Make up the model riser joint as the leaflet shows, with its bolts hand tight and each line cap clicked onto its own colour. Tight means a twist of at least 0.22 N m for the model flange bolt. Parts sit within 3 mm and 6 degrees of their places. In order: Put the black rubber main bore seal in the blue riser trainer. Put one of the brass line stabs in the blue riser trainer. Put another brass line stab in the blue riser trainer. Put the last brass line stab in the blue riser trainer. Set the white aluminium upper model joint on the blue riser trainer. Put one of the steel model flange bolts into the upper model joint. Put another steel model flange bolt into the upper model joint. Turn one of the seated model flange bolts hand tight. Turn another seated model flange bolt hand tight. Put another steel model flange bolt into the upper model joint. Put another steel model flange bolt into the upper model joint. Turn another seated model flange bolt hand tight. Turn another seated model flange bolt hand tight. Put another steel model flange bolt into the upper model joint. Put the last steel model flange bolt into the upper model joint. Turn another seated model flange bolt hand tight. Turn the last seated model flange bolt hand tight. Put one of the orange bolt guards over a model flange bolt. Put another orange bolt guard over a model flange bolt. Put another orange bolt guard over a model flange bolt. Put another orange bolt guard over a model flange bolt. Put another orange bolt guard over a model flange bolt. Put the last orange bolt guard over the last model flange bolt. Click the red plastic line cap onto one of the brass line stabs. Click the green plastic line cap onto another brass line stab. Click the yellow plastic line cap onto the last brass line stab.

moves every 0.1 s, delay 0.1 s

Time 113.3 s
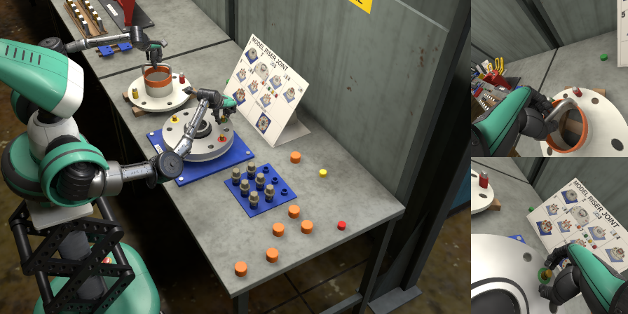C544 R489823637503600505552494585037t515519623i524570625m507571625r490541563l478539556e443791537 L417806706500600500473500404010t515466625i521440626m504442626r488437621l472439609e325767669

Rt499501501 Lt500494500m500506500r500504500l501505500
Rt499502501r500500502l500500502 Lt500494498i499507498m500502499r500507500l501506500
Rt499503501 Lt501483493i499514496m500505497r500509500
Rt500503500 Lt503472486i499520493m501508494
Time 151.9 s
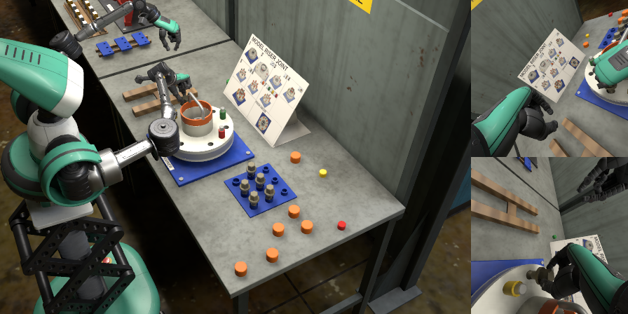C544 R450806647530595495519500598011t516529624i515565625m506545563r490543556l478542551e445764543 L437777692500600500400500497004t515467624i515439625m507457574r490460566l478461560e339761669

R503498499
hold
hold
hold
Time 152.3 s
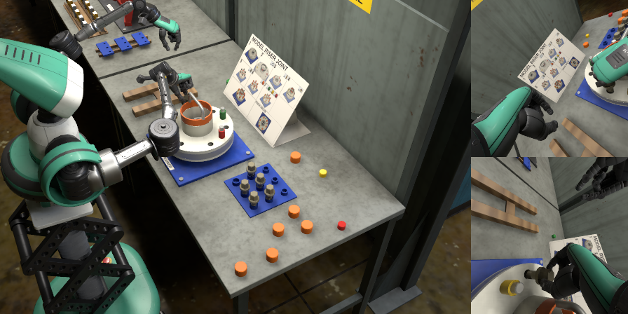C544 R451806647530595495519500598011t516529624i515565625m506545563r490543556l478542551e445764543 L437777692501600500400501497004t515467624i515439625m507457574r490460566l478461560e339761669

hold
hold
R499499500
R498499501
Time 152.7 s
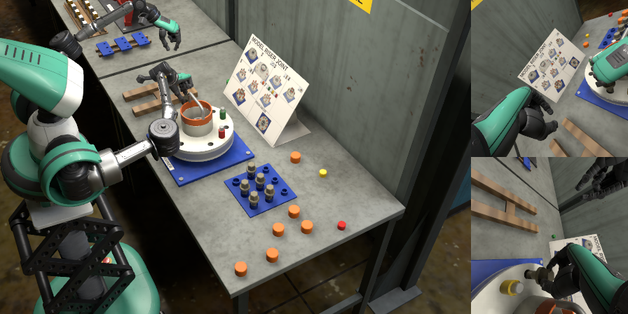C544 R451806647530595495519500598011t516529624i515565625m506545563r490543556l478542551e445764543 L437777692501600500400501497004t515467624i515439625m507457574r490460566l478461560e339761669

R498500501
R498501500
R499502500
R499502500
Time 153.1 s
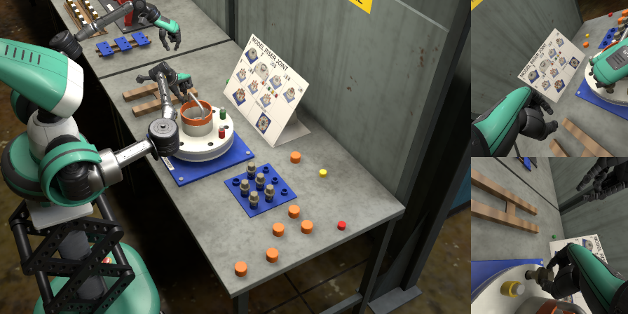C544 R451806648530595495519500598011t516529624i515565625m506545563r490543556l478542551e445764543 L437777692501600500400501497004t515467624i515439625m507457574r490460566l478461560e339761669

R499503500
R498504500
R497504500
R497504500
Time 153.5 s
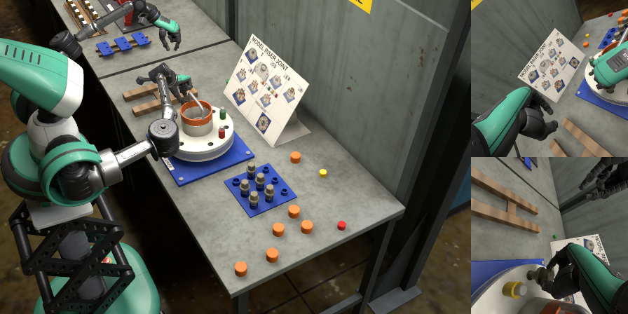C544 R450808648530595495519500598011t516529624i515565625m506545563r490543556l478542551e445765543 L437777692500600500400501497004t515467624i515439625m507457574r490460566l478461560e339761669

R497504500
R497504500
R497504500
R497504500
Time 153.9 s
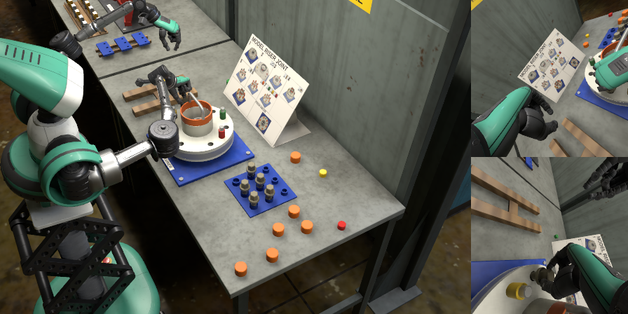C544 R449810648530595494519500598011t516529624i515565625m506545563r490543556l478542551e444766543 L437777692500600500400500497004t515467624i515439625m507457574r490460566l478461560e339761669

R498505500
R499505500
R499504500
R499504499
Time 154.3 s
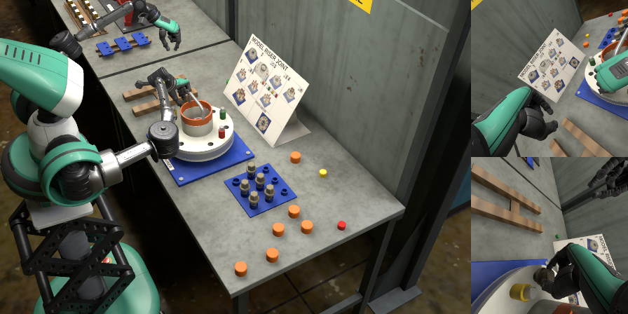C544 R449813648530595495519500598011t516529624i515565625m506545563r490543556l478542551e444768544 L437777692500600500400500497004t515467624i515439625m507457574r490460566l478461560e339761669

R499504499
R499504499t500516495
R499503500
R499502499
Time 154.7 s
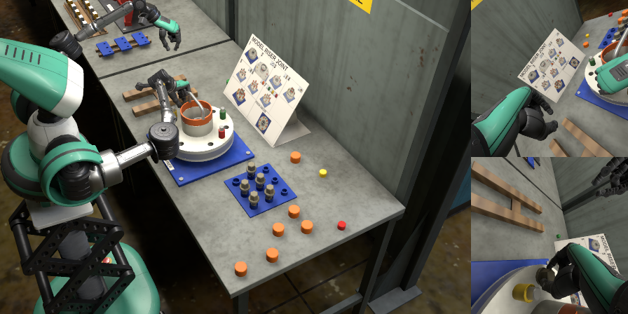C544 R449815648530595495519499598010t515530624i515565625m506545563r490543556l478542551e444769544 L437777692500600500400500497004t515467624i515439625m507457574r490460566l478461560e339761669

hold
R500499500
hold
hold
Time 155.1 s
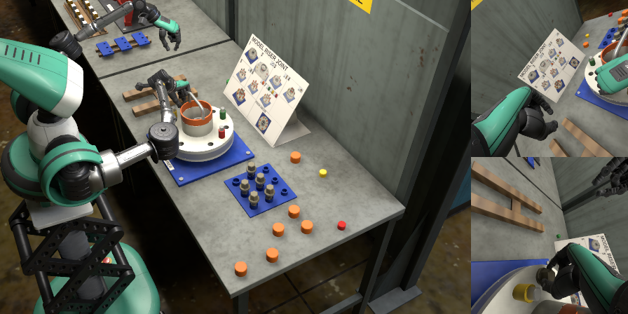C544 R449815648530595495519499598010t515530624i515565625m506545563r490543556l478542551e444769544 L437777692500600500400500497004t515467624i515439625m507457574r490460566l478461560e339761669

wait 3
Rt501509498i502490497
R499499499t500501500i500499500
R499498499t500499500i500501500
R500497499t500498500i500501500
R500493500t500498500i500501500
R500487500t500497500i500502500
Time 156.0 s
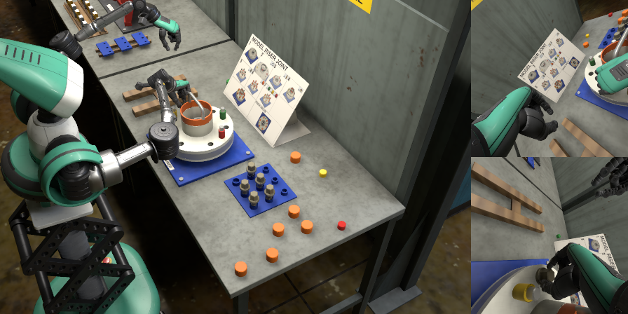C544 R449814648530595495519500598014t515528624i515568626m506545563r490543556l478542551e444768544 L437777692501600500400501497004t515467624i515439625m507457574r490460566l478461560e339761669

R500472499t500494500i500506500m500499504r500498502l500499501
R501458499t500494500i500505500m500499507r500499504l501498505e500474500
R502447497i500503500m500499507l501499504e499463499
R504442495500501500500m500500506r500499506l501498504e497457498
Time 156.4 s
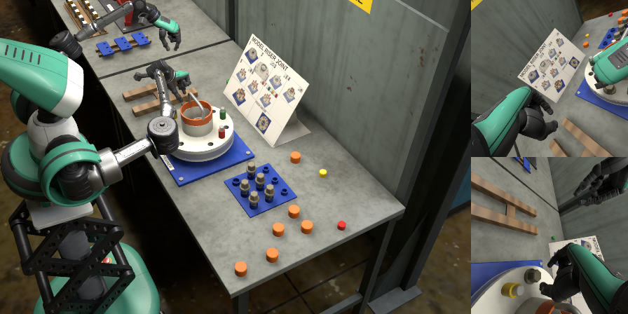C544 R449801648530595495519499598021t515522624i515573626m506543568r490541559l478540553e444763544 L437777692500600500400501497004t515467624i515439625m507457574r490460566l478461560e339761669

R508440492500502501500m500500504r500499505l500499505e497462495
R512442488500502502500r500499505e499475494
R520449481500503503500m500500502r500500502l500500502
R528460472500504504500r500500501l501500501
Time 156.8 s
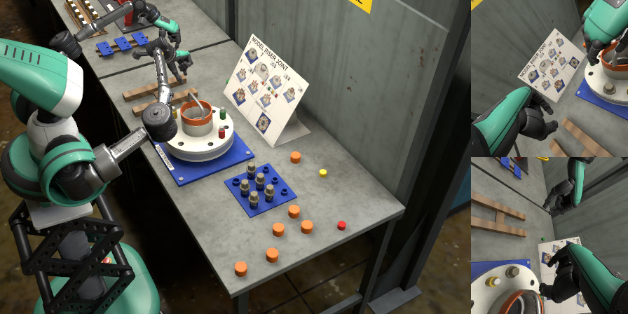C544 R452776644528596495521499598022t515521624i515573626m506543573r490540565l478539559e444748541 L437777692501600500400501497004t515467624i515439625m507457574r490460566l478461560e339761669

R535480464501505504500
R539499460501506505500
R540517460501506505500e522514460
R538527462501505505500e519515461
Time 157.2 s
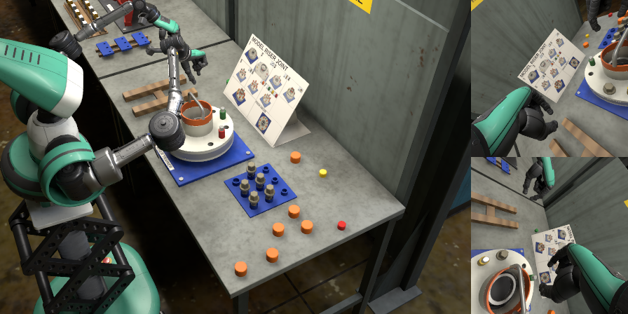C544 R467770629522597494529499596022t515521624i515573626m506543574r490540566l479539559e450747530 L437776692501600500400501497004t515467624i515439625m507457574r490460566l478461560e339761669

R536533464501505505500
R535533465501505504500
R534536464501505504500
R534535464501506504500
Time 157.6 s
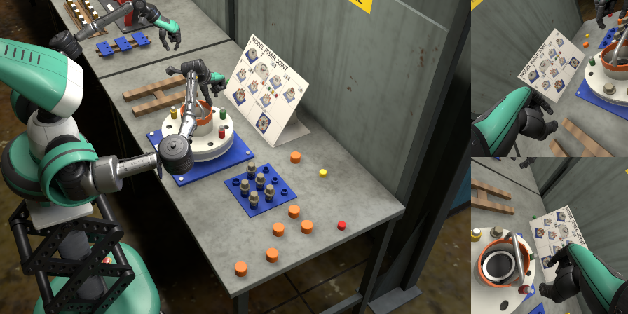C544 R482784613515599495536499593022t515521624i515573626m506543574r490540566l479539559e458755514 L437777692501600500400501497004t515467624i515439625m507457574r490460566l478461560e339761669

R535535464502506505500
R535535464502505505500e502517469
R535535464501505504500
R534535464501505504500
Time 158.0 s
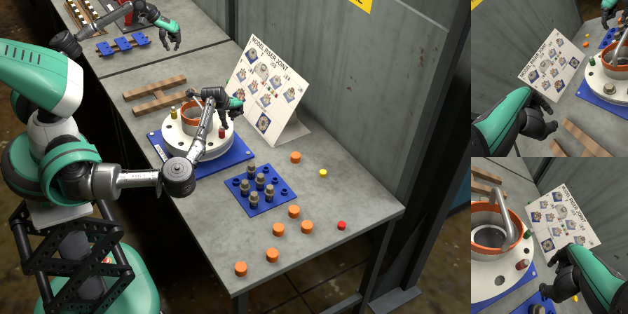C544 R497799598508600497543500590022t515521624i515573626m506543574r490540566l479539559e460764500 L437776692501600500400501497004t515467624i515439625m507457574r490460566l478461560e339761669

R533537465502505504500
R532536466502505504500
R527532471502504503500
R521526478501503502500
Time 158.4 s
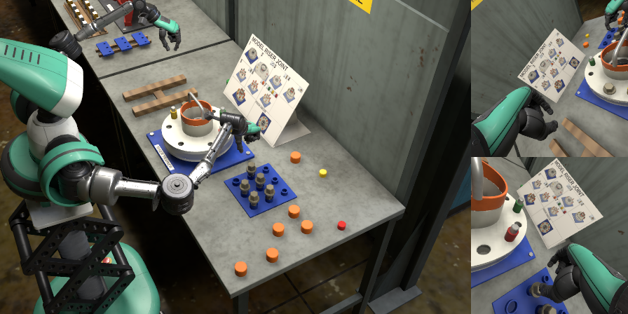C544 R510814584502600499550500587022t515521624i515573626m506543574r490540566l479539559e459771490 L437777692501600500400501497004t515467624i515439625m507457574r490460566l478461560e339761669

R512518487501502501500
R506512493
R503505497
hold
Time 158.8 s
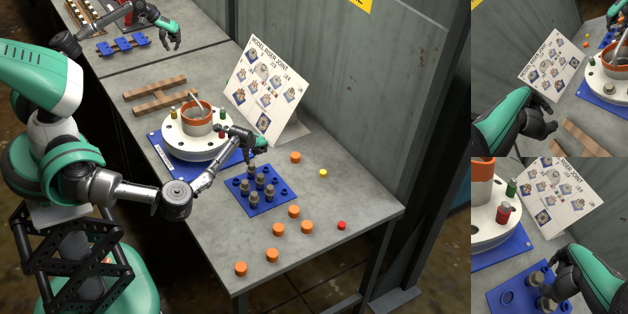C544 R515822578500600500552500586022t515521624i515573626m506543574r490540566l479539559e458775487 L437777692501600500400501497004t515467624i515439625m507457574r490460566l478461560e339761669

hold
hold
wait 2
R499508501e501499501
R498516502500501501500
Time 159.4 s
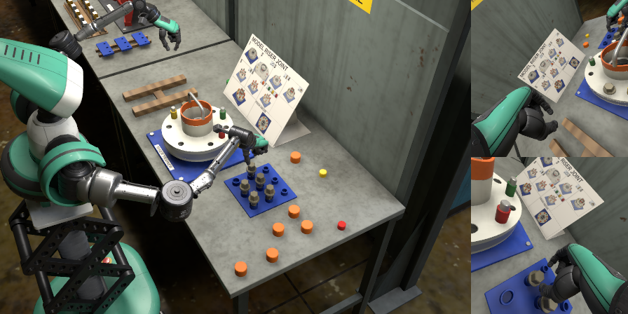C544 R515822579501600500552500586022t515521624i515573626m506543574r490540566l479539559e458775487 L437777692501600500400501497004t515467624i515439625m507457574r490460566l478461560e339761669

R498519501
R499518501
R499515500
R499510500
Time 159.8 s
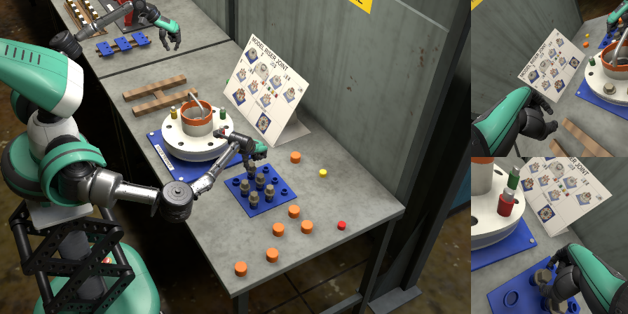C544 R515830579499600500552500585022t515521624i515573626m506543574r490540566l479539559e458777488 L437777692501600500400501497004t515467624i515439625m507457574r490460566l478461560e339761669

hold
R500501500
hold
hold
Rt500506500i500493500 L502500493t500505500i500495500
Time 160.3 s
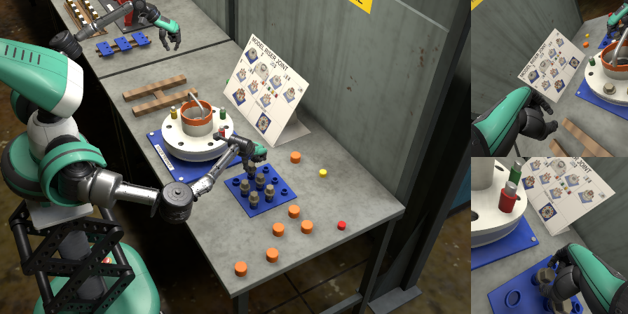C544 R515832579500600500552500585022t515521624i515573626m506543574r490540566l479539559e458778488 L437777692501600500400501497004t515467624i515439625m507457574r490460566l478461560e339761669

R500500500t500511500i500488500 L504502486499500499500t500511500i500489500
R500501500t501505499i501495499 L506507478498501499500t500513500i500487500
Rt500501500i500498500 L507512473497501499500
R500501500t501504499i501493498 L509515471497501499500
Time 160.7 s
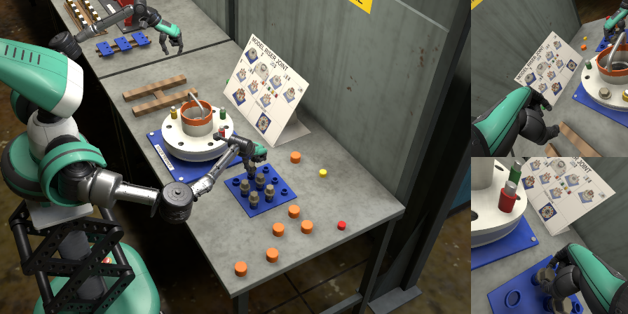C544 R515832579500600500552500585013t515527624i515566625m506543574r490540566l479539559e458778488 L439779685501600499400501498021t515479624i515427626m507457574r490460566l478461560e338762669

R500501500t501511498i501486497m500500497r500500498l500500498 L509516471498501499500
Rt502518495i503481494r500500497 L508516471498501498500
R500499499m500500497l501500497 L508517471497501498500
Rm500500497r500500497 L508517471497501499500
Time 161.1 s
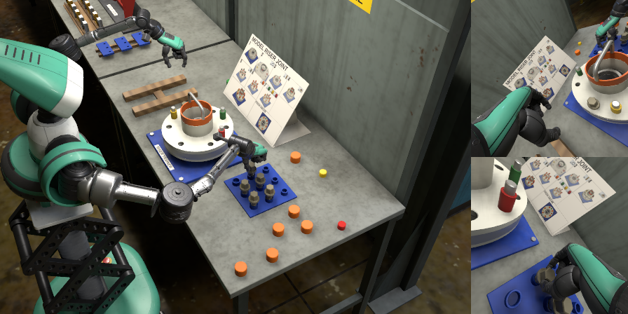C544 R515832579500600500552500585011t515528624i516564625m507543572r490540563l479539558e458778488 L443786672503600495400503499025t515481624i515425625m507457574r490460566l478461560e337765669

R500498500t501517495m500500497r500500497l501501497 L508517471497501499500
Rm500500497 L508518472497501499500e501503500
R499497500m500500497r500500497l500500498 L508518472498501498500
Rm500500497l500500498 L508518472498501498500
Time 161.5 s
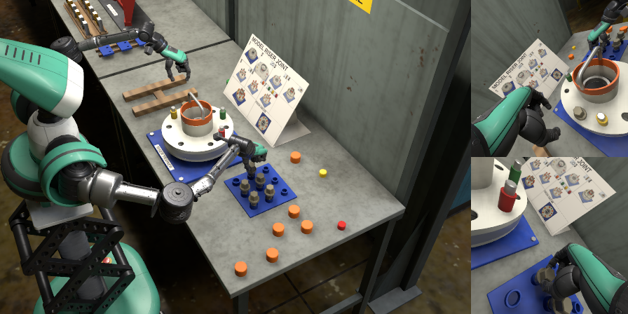C544 R515832579499600500552500585010t515528624i516564625m507543568r490540560l479540554e458778488 L446793660505600491400505500025t515481624i515425625m507457574r490460566l478461560e338767669

R500496500t502517495m500500497r500501497l500500498 L507519473498501499500
R500492500 L506518478498501499500
R500485500m500501498l500501499 L504515484498501499500
R498474501m500501498r499501499l500501499 L502511491
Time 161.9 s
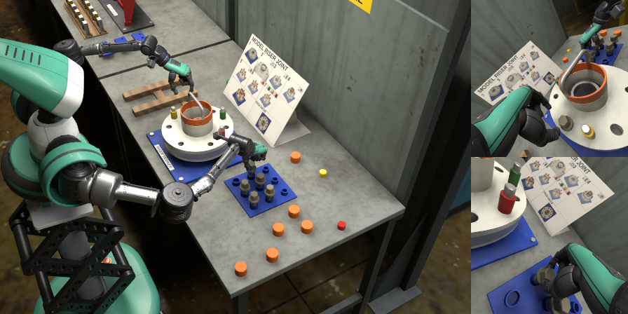C544 R515830579500600500552500585011t515528624i516564625m507544565r490541557l479540552e458778488 L450801650506599489400507501025t515481624i515425625m507457574r490460566l478461560e339769669

R494464502 L500506496
R482458509e502482498 L500503498
R469459516m500501499r500501499l500501499
R459465522
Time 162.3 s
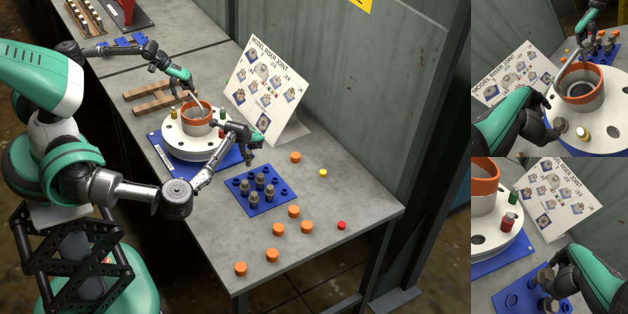C544 R510815582500600500552500585011t515528624i516564625m507545563r490542557l479541551e458773487 L450804648506599488400507502025t515481624i515425625m507457574r490460566l478461560e340771669

R454473524 L499499501
R451479525500499500500
R451483525e502491511
R457487522e502492513
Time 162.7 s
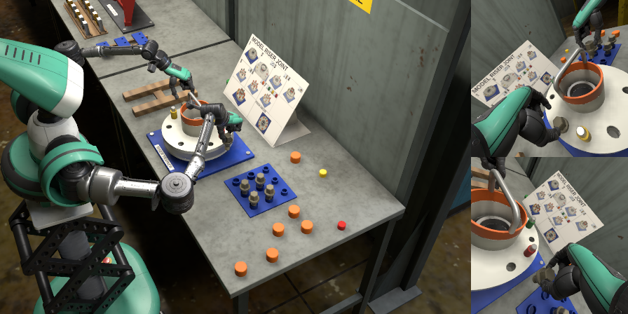C544 R490805592500600500552500586011t515528624i516564625m507545562r490542556l478542551e459769489 L450804648506599488400507502025t515481624i515425625m507457574r490460566l478461560e340771669

R466493517500500500500e501495512
R478499511
R488502506
R495503502
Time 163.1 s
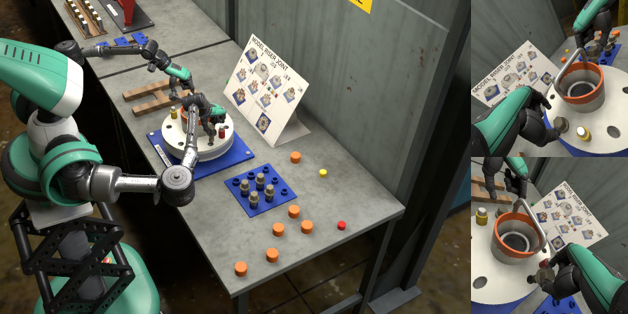C544 R478803598500600500552500585011t515528624i516564625m507545562r490542556l478542551e459766493 L450804648507599488400507502025t515481624i515425625m507457574r490460566l478461560e340770669

hold
hold
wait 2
R499499500 L499501499
R499502500 L500503499
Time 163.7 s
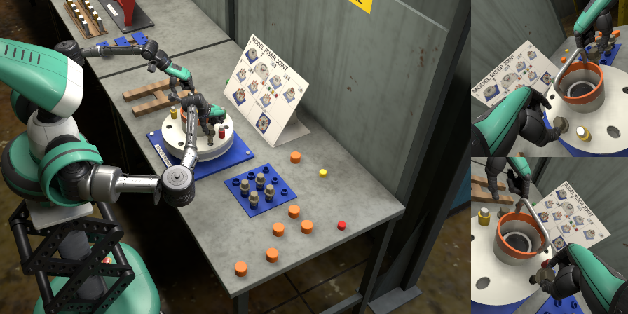C544 R477804599500600500552500586011t515528624i516564625m507545562r490542556l478542551e460767494 L450804648507599488400507502025t515481624i515425625m507457574r490460566l478461560e340770669

R499504500 L500505500
R499504500 L500505500
R499503501 L499505500
R499503500 L499505499
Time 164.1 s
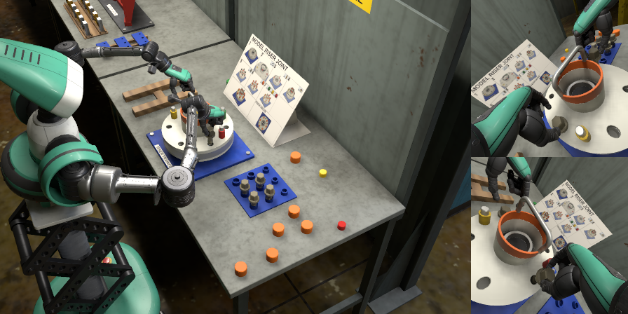C544 R477806599500600500552500586011t515528624i516564625m507545562r490542556l478542551e459768494 L450806648507599488400507502025t515481624i515425625m507457574r490460566l478461560e340771669

R499503500 L499506499
R499503500t503517495r500501500 L500506499
R499503500 L500505499
R500503500 L500505500
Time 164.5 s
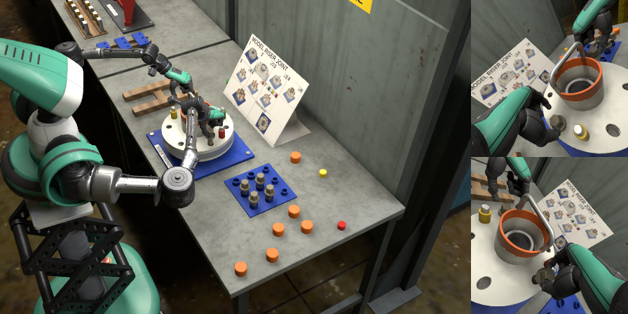C544 R477807599500600500552500585011t515528624i516564625m507545562r490542556l478542551e459768494 L450808648507599488400507502025t515481624i515425625m507457574r490460566l478461560e339772669

R500503499 L499505500
R499503500 L499506500
R499503500 L499506499
R500503500 L500505499
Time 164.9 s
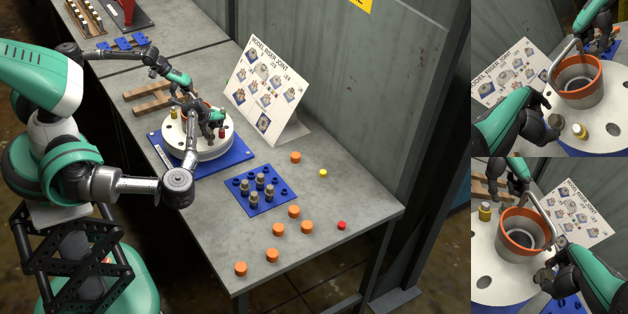C544 R477809599500600500552500585011t516528624i516564625m507545562r490543556l478542551e459769494 L450811648507599488400507502025t515481624i515425625m507457574r490460566l478461560e339773669

R500503500 L500505500
R500504500 L500505500
R499505500 L499505500
R499505499 L499504500
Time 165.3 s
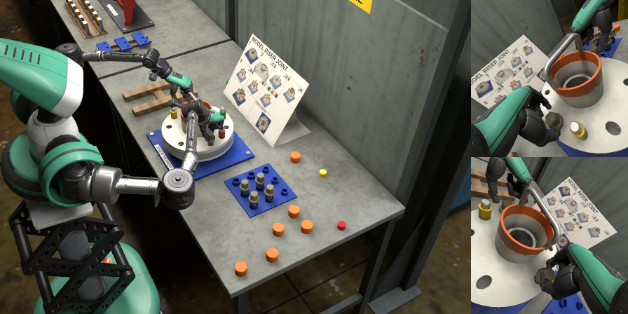C544 R477811599500600500552500586011t516528624i516564625m507545562r490543556l478542551e459770494 L450813648506599488400507502025t515481624i515425625m507457574r490460566l478461560e339773668

R499504499 L499503500
R500504500
R500504500 L500501500
R499504500
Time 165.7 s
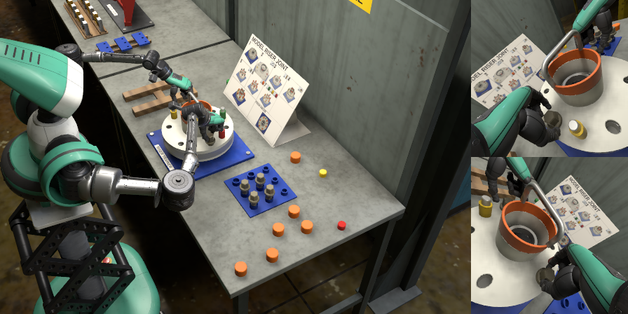C544 R477814599500600500552500585011t516528624i516564625m507545562r490543556l478542551e459771494 L450815648507599488400507502025t515481624i515425625m507457574r490460566l478461560e339774668

R499504500
R499503500
hold
hold
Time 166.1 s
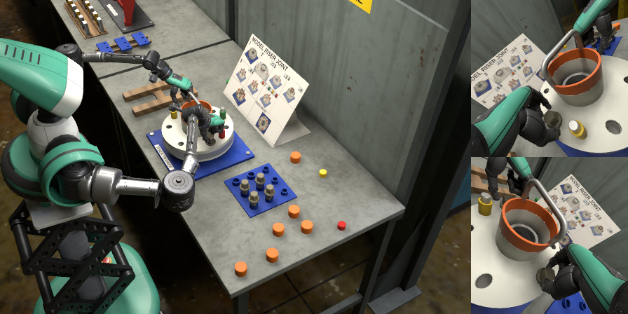C544 R477815599500600500552500585011t516529624i516564625m507545562r490543556l478542551e459772494 L450815648507599488400507502025t515481624i515425625m507457574r490460566l478461560e339774668

R492502493502500502500t502515496i502484495 L508500498
R488502486505500503500t501507498i501493498 L516499497
R493503482506500504500t501497501i501497500e496503473 L516499503
R501503480506499505500t500492501i501494499e496501475 L511498510
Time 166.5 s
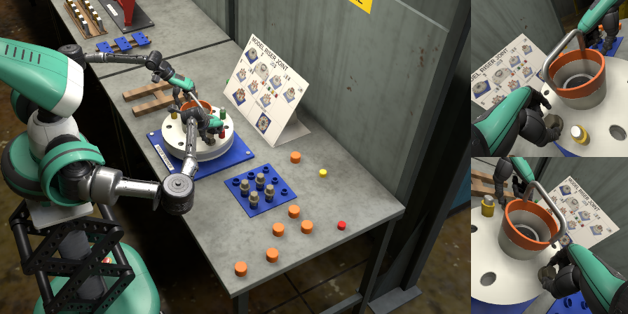C544 R475815598499600504552497585009t516535623i515572627m507545562r490543556l478542551e459773490 L454815648506599487400506502028t515484625i515425625m507457574r490460566l478461560e342774668

R502503477504500504500t499492501 L514498512t498491499
R503504477503500503500t499495500i500486498 L517499510t496487499e514499498
R513503492t500495500i501481498 L500498509t497483499e495496501
R518502509t500492500i502481498m500499505r500498503l500499504 L477498504500501499500t501484499e474496504
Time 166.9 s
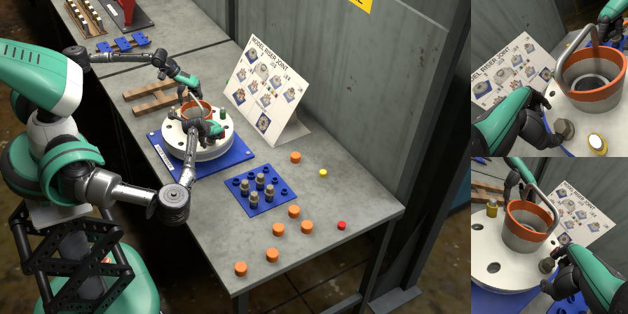C544 R476816592495599512552493585026t516527624i514590626m507545562r490543556l478542551e457773480 L458815653506599487400506501034t513490624i515425625m507457574r490460566l478461560e347775667

R499499526t500493501i502490498m500498507r500497504l500499503 L469498486t502491499
R477499531i500501500m500499508r500499505l501498505 L479500467t502497500
R469500513i499504501m500500506r500499503l500500503 L504500468t502503501
R475500489m500500505l500500503 L523500482t501506501
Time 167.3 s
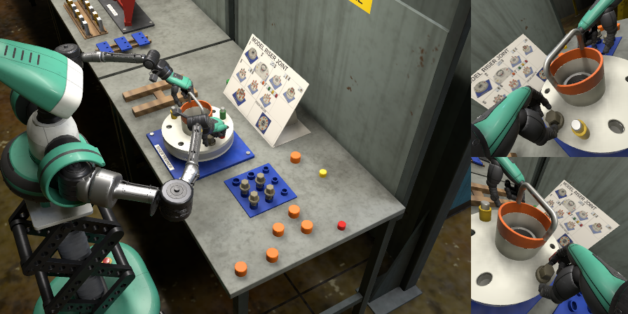C544 R476816599493599512552493585023t515519624i516571625m507544569r490541560l478540554e458774488 L450815647507599488400508502018t514474623i515425625m507457574r490460566l478461560e339774668

R495500484r500500502l500500503 L518500500
R513500490i500501500r500500502l500500502 L502500514t500504500
R516500493i500501500r500500502 L497500521t500502500
R515500488r500500502l501500501 L503500521
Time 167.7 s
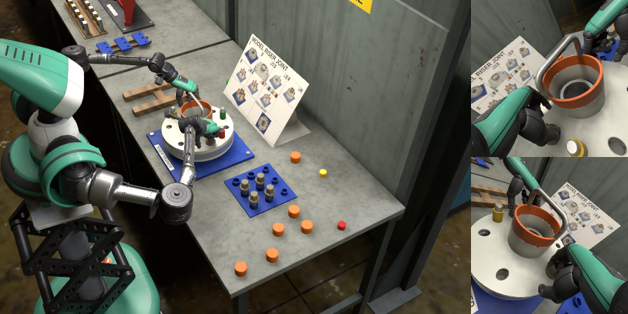C544 R471816596493599512551493586025t515519625i517574626m507544574r490540563l478540558e458775485 L455815645506599487400507502025t518481625i515425625m507457574r490460566l478461560e344775668

R513500481i498500500r500500502 L515500517t493499500
R514501478i496497499r500500502 L520499511t491493499
R524501490i494492499l500499501 L502499509t493488499
R532501506i492486498e504496514 L479499505t499488499
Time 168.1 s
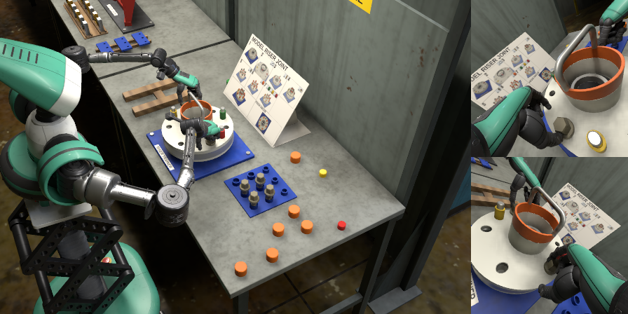C544 R472816593493599512549493587031t515519625i521586626m507544574r490540565l479540559e457775481 L458815653507599487400507502033t513489625i515425625m507457574r490460566l478461560e347775667

R514500519i492480498 L473500485t501496500
R480498529i499492499 L482499464t503501500e486495502
R468499513i501501501 L503499467
R473499491 L521499484t502502500
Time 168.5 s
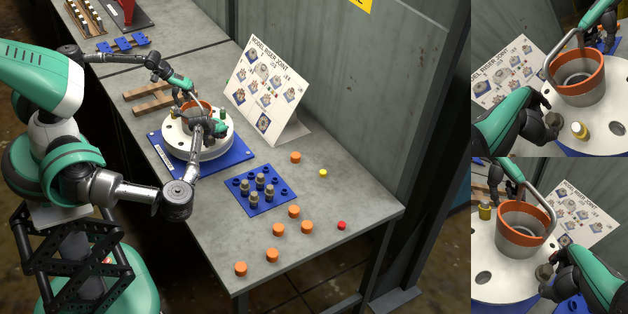C544 R476817598493599512551494586024t516519625i514571625m507544574r490540566l479539560e458774488 L451815646507599488400507503023t513479624i515425625m507457574r490460566l478461560e339774668

R494501485 L517501501
R513500491i500501500 L503500514
R518500492 L498500521
R515500488 L503500521
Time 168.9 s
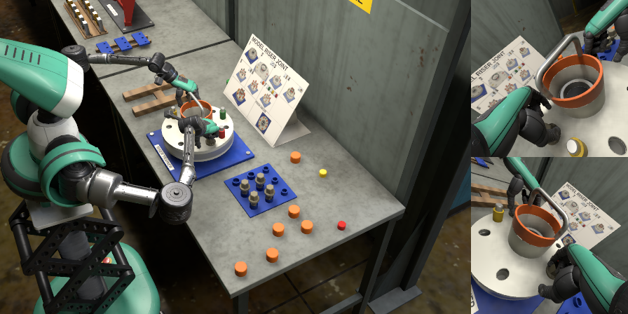C544 R471817596493599512551493586026t516519625i516575626m507544574r490540566l479539560e458774485 L456815645506599487400507502025t518481624i515425625m507457574r490460566l478461560e344775668

R512500481i498497499 L514500517t492498500
R510501478i497491499 L519499512
R518501491i497482499 L501499509t492486499
R522501508i498474499 L478498504t498486499
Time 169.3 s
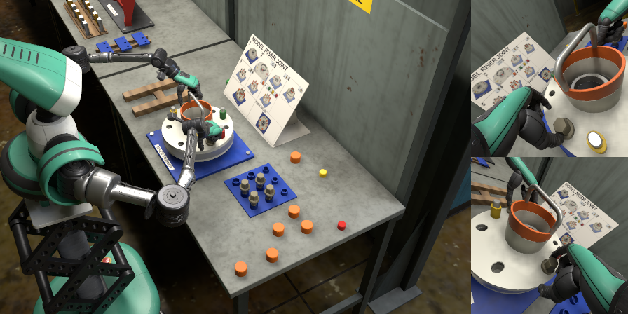C544 R474816592494599512550493586035t516519625i517594625m507544574r490540566l479539560e457774480 L458816653506599487400507502035t513491625i515425625m507457574r490460566l478461560e347775667

R501499526i501480498e506499527 L470498486t500495500
R477497532i500498500e505499526 L480499467t503501500
R469498514i500505501e502499508 L504501468
R474501490i501505501e498500488 L523501482t502503500e525501497
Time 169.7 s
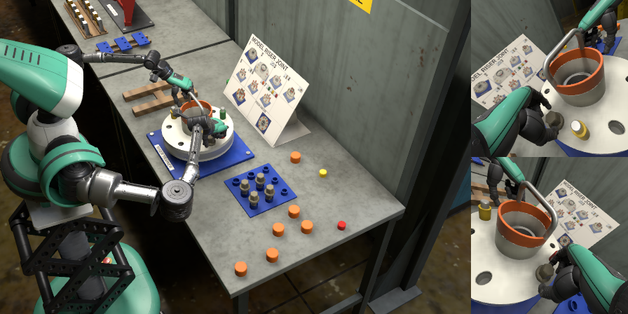C544 R476816599493599512552493585023t515519625i514570625m507544574r490540566l479539560e458774488 L450815647507599488400508502022t513479624i515425625m507457574r490460566l478461560e339774668

R495501484 L518500500
R512500490 L502498514
R516499493 L496500521
R516500488 L503500521t497500500
